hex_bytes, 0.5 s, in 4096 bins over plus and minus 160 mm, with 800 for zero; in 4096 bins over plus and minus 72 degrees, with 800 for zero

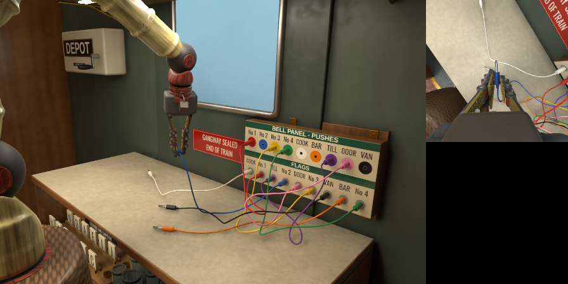R -103 276 982, -6 98 21, 97 1 26, 14. Base. Camera 486, 0 25 97, 100 -1 0

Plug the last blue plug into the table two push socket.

681BFB51774480CB2CFFD800800800
